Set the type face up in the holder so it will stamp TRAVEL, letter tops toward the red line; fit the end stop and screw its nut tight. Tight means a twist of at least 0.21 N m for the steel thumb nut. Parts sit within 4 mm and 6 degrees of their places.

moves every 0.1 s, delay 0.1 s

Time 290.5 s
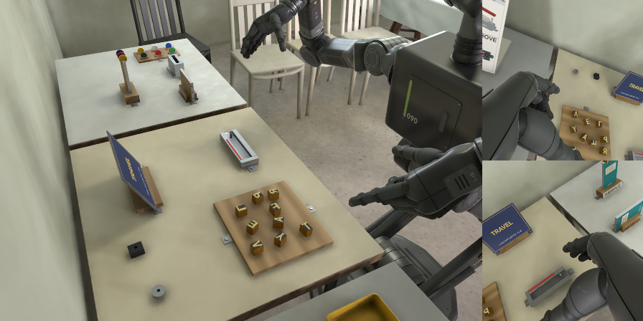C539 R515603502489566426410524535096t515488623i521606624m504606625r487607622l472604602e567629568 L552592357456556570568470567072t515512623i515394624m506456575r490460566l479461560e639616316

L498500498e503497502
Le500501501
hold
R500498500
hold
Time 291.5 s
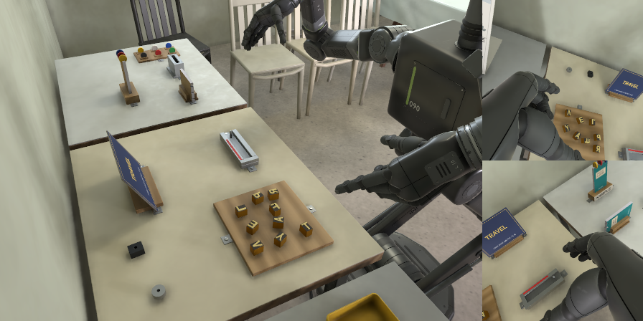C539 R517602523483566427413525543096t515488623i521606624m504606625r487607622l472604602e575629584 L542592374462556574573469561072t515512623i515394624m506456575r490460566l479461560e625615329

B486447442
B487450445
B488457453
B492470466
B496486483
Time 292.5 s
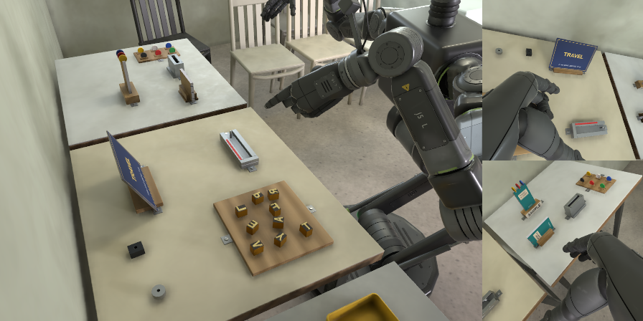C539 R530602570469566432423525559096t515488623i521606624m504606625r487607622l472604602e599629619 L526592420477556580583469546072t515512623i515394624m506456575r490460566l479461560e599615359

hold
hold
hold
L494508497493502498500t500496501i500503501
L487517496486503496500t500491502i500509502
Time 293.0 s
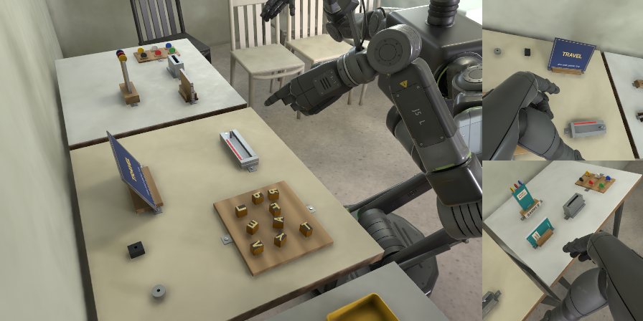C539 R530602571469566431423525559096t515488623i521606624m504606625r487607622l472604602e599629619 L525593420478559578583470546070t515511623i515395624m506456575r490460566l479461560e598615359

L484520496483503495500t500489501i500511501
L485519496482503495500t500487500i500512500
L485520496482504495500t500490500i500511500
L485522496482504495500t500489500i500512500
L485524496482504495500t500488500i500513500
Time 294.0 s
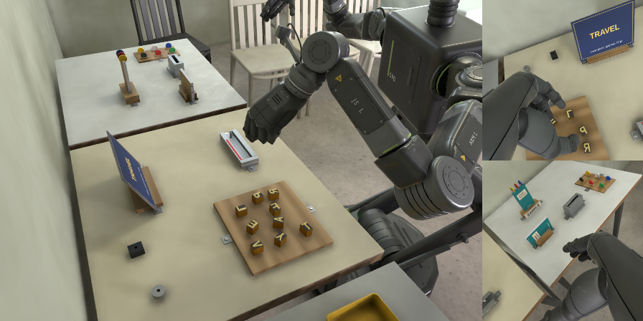C539 R530602571469566431423525559096t515488623i521606624m504606625r487607622l472604602e599629619 L511618415499595531585484550023t515480625i516426625m506456574r490460566l479461560e581612369

L488527497483504495500t500499500i500501500m501500500
L488528498482503496500t500493499i500504499m500500499r500500499l500500499
L488528497482503496500t500499500i499500500m499500500r499500500l501500500
L489527498483504495500t500496500i500504500m499500500r500500499
L490527498483504495500t500501501i500498501m500500501r500500501
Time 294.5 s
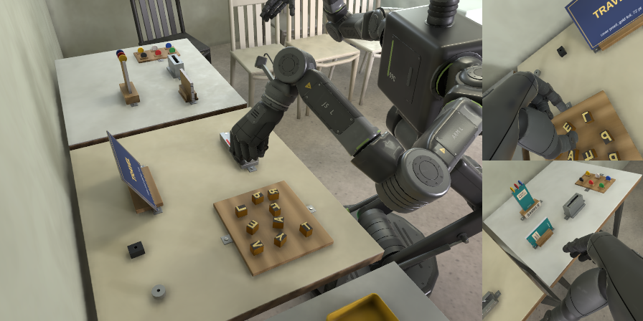C539 R530602571469566431423525559096t515488623i521606624m504606625r487607622l472604602e599629619 L504635412511599496588492547019t515478624i515430625m506456574r490460566l479461559e574613375

L491526499482504496500
L492524499482504496500
L493522499482504495500t500501500e488499514
L495520499483503495500r500500499e488498514
L496517500484503496500
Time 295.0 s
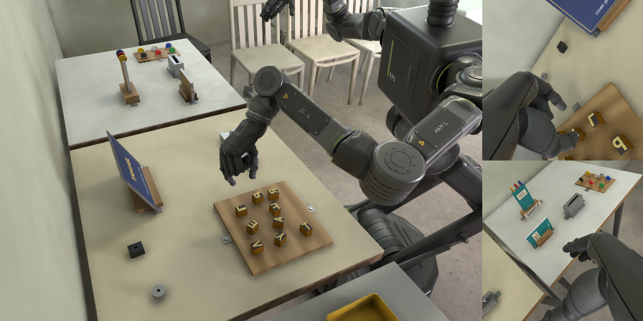C539 R530602571469566431423525559096t515488623i521606624m504606625r487607622l472604602e599629619 L499647411519592464591498542021t515478625i515428626m506456574r490460566l479461560e568614382

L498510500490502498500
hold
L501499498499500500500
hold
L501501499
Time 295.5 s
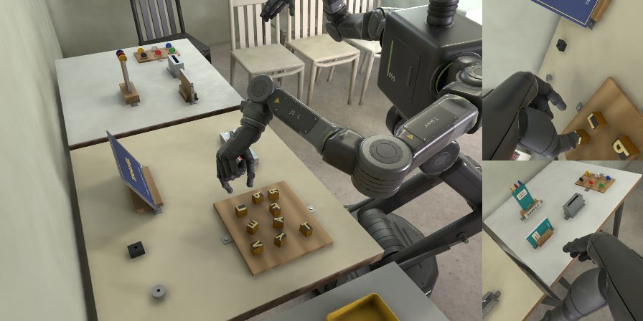C539 R530602571469566431423525559096t515488623i521606624m504606625r487607622l472604602e599628619 L499650410520587455591500541021t515479625i515428626m506456574r490460566l479461560e566614385

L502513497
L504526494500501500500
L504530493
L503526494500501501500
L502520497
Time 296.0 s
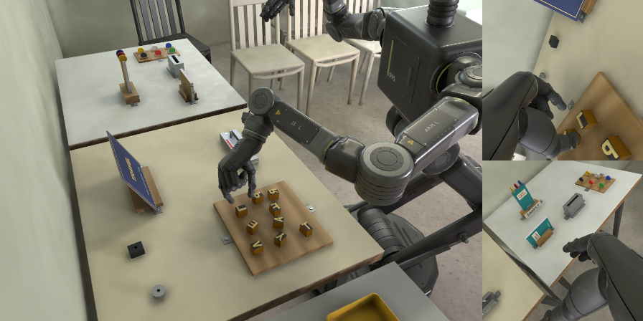C539 R530602571469566431423525559096t515488623i521606624m504606625r487607622l472604602e599628619 L500661408519587455592500540021t515479625i515428626m506456574r490460566l479461560e569620383

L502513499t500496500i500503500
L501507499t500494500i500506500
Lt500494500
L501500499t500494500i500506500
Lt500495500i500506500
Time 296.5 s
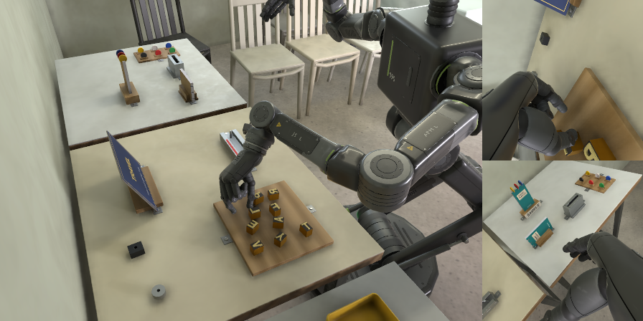C539 R530602571469566431423525559096t515488623i521606624m504606625r487607622l472604602e599629619 L500665408519587455592501539012t515473625i516434626m506456574r490460566l479461560e569622383

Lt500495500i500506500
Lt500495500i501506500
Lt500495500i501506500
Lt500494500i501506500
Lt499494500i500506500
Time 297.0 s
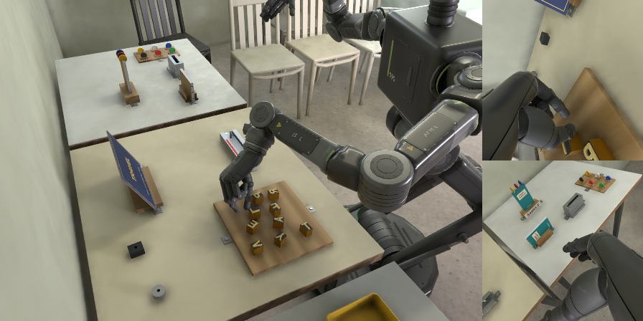C539 R530602571469566431423525559096t515488623i521606624m504606625r487607622l472604602e599629619 L500665408519587455592501540000t515464625i517444626m506456574r490460566l479461560e569622383

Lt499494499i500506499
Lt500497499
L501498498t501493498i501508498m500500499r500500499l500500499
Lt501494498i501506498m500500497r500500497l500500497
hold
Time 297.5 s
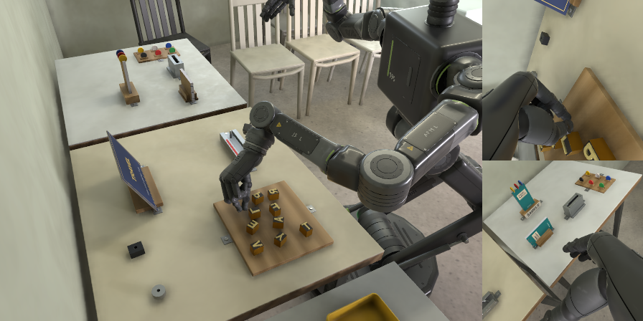C539 R530602571469566431423525559096t515488623i521606624m504606625r487607622l472604602e599629619 L500665408519587455592501540000t515459624i517449626m506456573r490460565l479461558e569621383

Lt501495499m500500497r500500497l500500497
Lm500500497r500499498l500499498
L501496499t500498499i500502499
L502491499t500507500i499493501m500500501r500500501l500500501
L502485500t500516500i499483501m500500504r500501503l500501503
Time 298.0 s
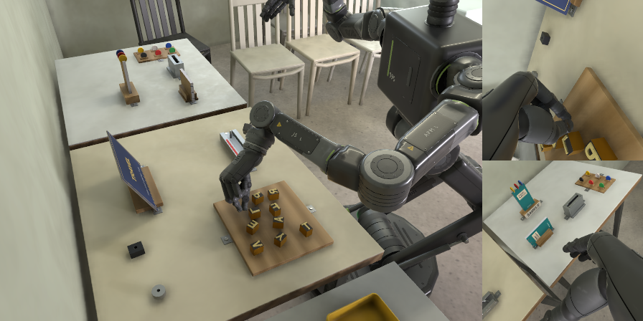C539 R530602571469566431423525559096t515488623i521606624m504606625r487607622l472604602e599629619 L500663408519587455592501540000t515461624i516447626m506456570r490459562l479460556e569621383

L503481500501501500500t500518500i499483500m500500505
L506479500t500512500i499487499m500500502r500500502l500501502e501488495
L512479500m500500501r500500502l500500502
L515482502
L516485502500501499500
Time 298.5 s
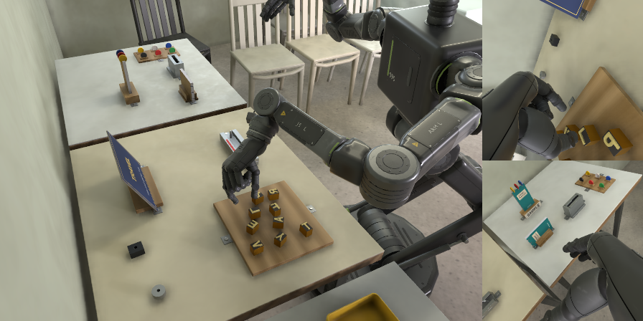C539 R530602571469566431423525559096t515488623i521606624m504606625r487607622l472604602e599629619 L504654409518588455592501539020t515478625i515429625m506456574r490460566l478461560e570616380

L513490501
hold
L502498499
hold
hold
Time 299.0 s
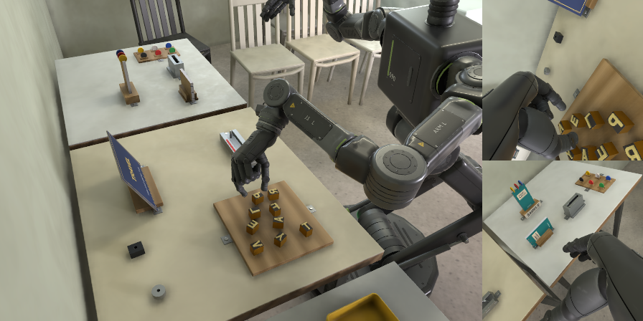C539 R530602571469566431423525559096t515488623i521606624m504606625r487607622l472604602e599629619 L507651409519587455593500538021t515478625i515428625m506456574r490460566l478461560e571616379

L502512496
L503524493500500501500
L503528492
L502523494
L502517497
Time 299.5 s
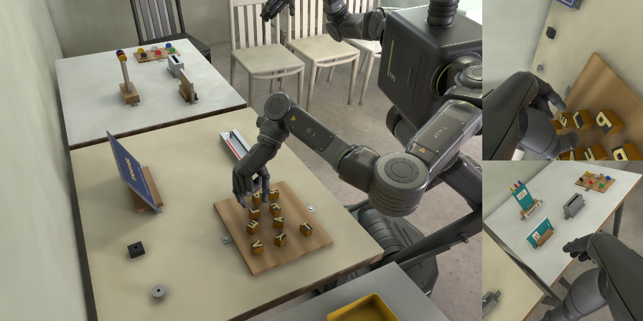C539 R530602571469566431423525559096t515488623i521606624m504606625r487607622l472604602e599629619 L508662407518587455593500538021t515478625i515428625m506456574r490460566l478461560e574620378

L501512499t500496500i500503500
L501506499t500494500i500505500
Lt500494500
L501500499t500494500i500505500
Lt500495500i500505500
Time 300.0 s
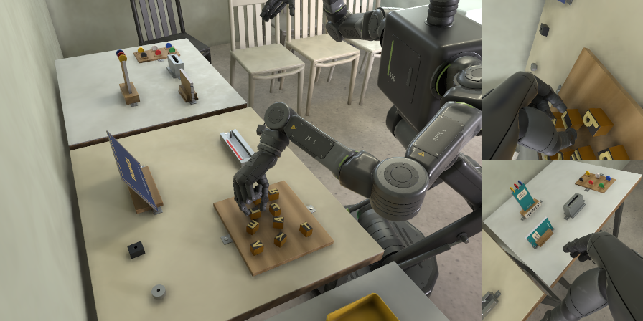C539 R530602571469566431423525559096t515488623i521606624m504606625r487607622l472604602e599629619 L508665406518587455593500538012t515472625i515433626m507456574r490460566l478461560e574622378

Lt500500499i500501500
Lt501496499i501505499r500499499l501500499
Lt501491497i501509497m500500497r500500497l501500497
Lt501488497i502511497
L501498499m500500497r500500497l501500497
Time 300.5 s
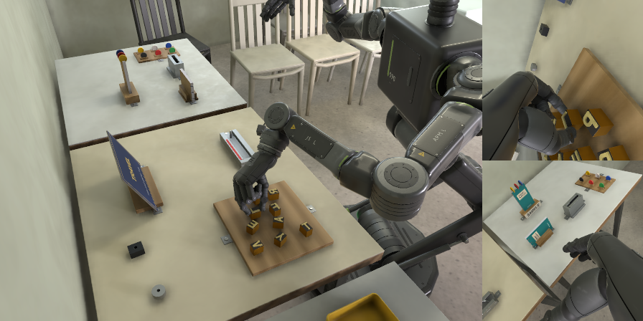C539 R530602571469566431423525559096t515488623i521606624m504606625r487607622l472604602e599629619 L508665406518587455593500538010t515471624i515435625m507456572r490460564l479461557e574622378

L501490500t501488497i502511497m500500497r500500497l501500497
L500480501i501511497m500500497r500500497e496489500
L499472510m500500497r500500497l500500498e490486506
L499470523e485487513
L498477540500507500500m500500497r499499497l500499498e482492519
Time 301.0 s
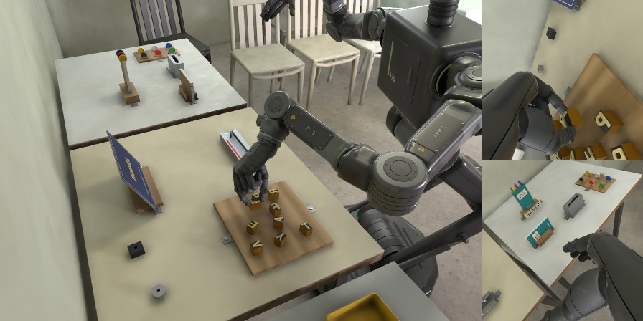C539 R530602571469566431423525559096t515488623i521606624m504606625r487607622l472604602e599628619 L507655411518588455593500538010t515470624i515435625m507456568r491460559l479461554e571617380

L498486547500515500500e483496520
L500494538500519500500m500500497l500499498e491498510
L501497521500519500500
L502498511501519500500m500499498r500499499l500499499
L502498509501519500500
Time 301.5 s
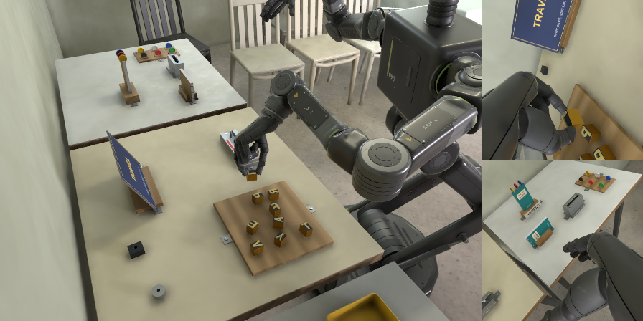C539 R530602571469566431423525559096t515488623i521606624m504606625r487607622l472604602e599628619 L506652428502587452600500504010t515470624i515435625m507456563r490459557l478459551e567616383

L502499510501520500500
L501499511500520500500r500498499
L501498511500519500500
L501499510501519500500
L501499510501519500500
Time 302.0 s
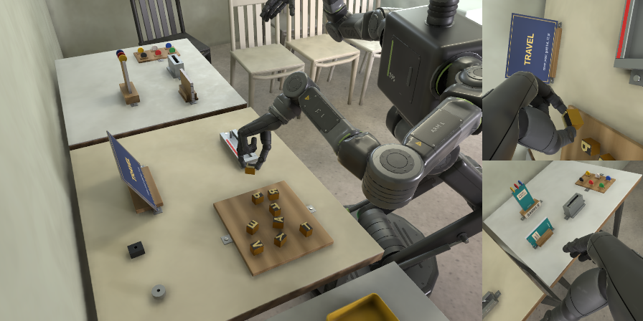C539 R530602571469566431423525559096t515488623i521606624m504606625r487607622l472604602e599629619 L506651433487587453596500473010t515470624i515435625m507455563r490457556l478459551e571616379

L502499510501519500500e509496490
L501498510500519501500
L501498510500519501500
L501499509501520500500
L501499509501520500500
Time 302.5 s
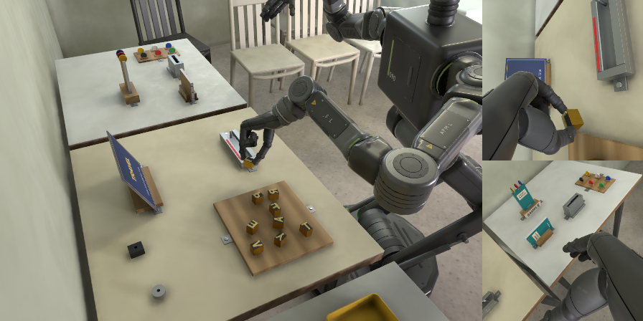C539 R530602571469566431423525559096t515488623i521606624m504606625r487607622l472604602e599629619 L505651440470588462579500438010t515470624i515435625m507455563r490457556l478459551e576615374

L501499509501519500500
L501499510500519500500
L501498509500519500500
L501498509501519500500
L500499509501519500500
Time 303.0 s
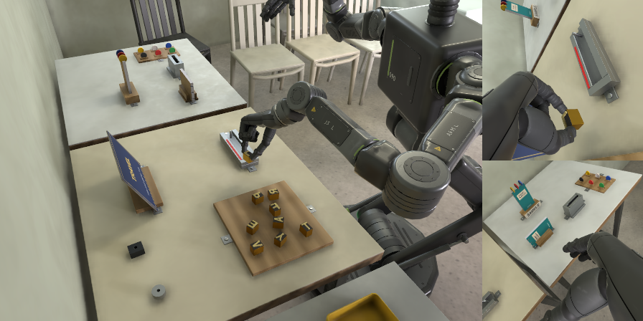C539 R530602571469566431423525559096t515488623i521606624m504606625r487607622l472604602e599629619 L505651445460587473556500417010t515470624i515435625m507455563r490457556l478459551e578614372

L500499509500519500500
L501499508500519500500
L501499508501520500500
L500499508501520500500
L500499508500519500500e496496502
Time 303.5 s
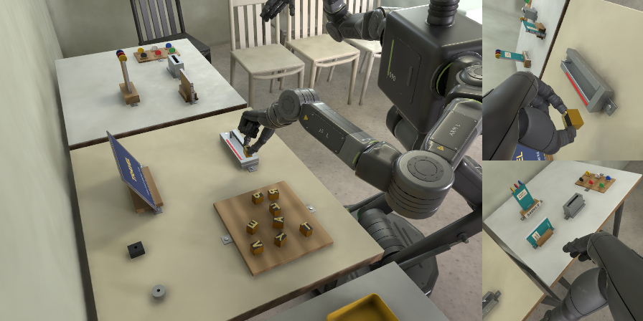C539 R530602571469566431423525559096t515488623i521606624m504606625r487607622l472604602e599629619 L505651451453588489523500403010t515470624i515435625m507455563r490457556l478459551e579613371

L500499508500519500500
L501500507500519500500
L500500506500520500500
L500501506500520500500
L500501506501519500500
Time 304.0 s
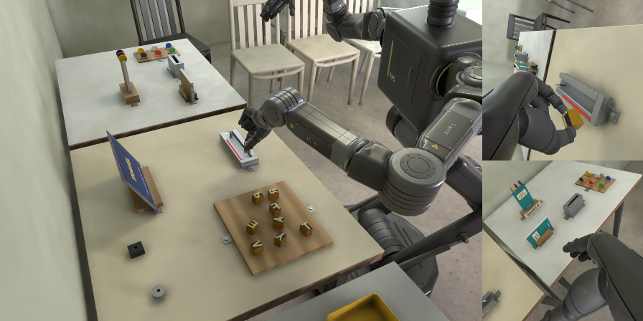C539 R530602571469566431423525559096t515488623i521606624m504606625r487607622l472604602e599629619 L504652456452588507485500401010t515470624i515435625m507455563r490457556l478459551e575614374

L500501506500520500500
L500500504500520500500
L500501504500519500500
L500501504500519500500
L500501504500519500500
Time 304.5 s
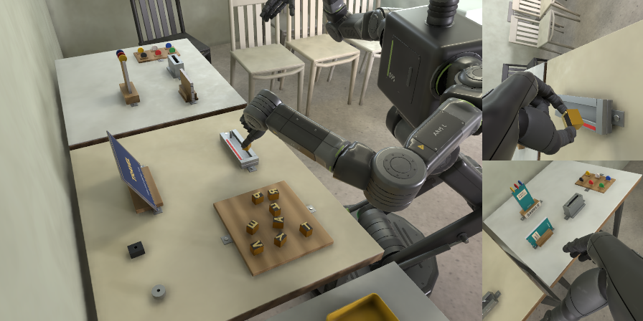C539 R530602571469566431423525559096t515488623i521606624m504606625r487607622l472604602e599629619 L504653459457588522455501411010t515470624i515435625m507455563r490457556l478459551e570618381

L500501503500519500500e487499516
L500502503500519500500
L499502502500519500500
L499503501500519500500
L500503500500520500500
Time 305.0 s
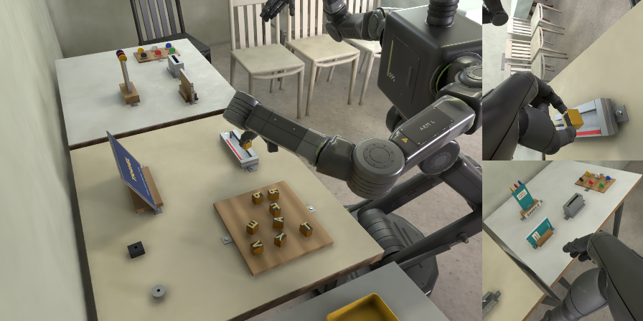C539 R530602571469566431423525559096t515488623i521606624m504606625r487607622l472604602e599629619 L504654461468588536427501431010t515470624i515435625m507455563r490457556l478459551e563618390

L500503499500519500500
L500503499500519500500
L500502499500518500500
L500501499500512500500
hold
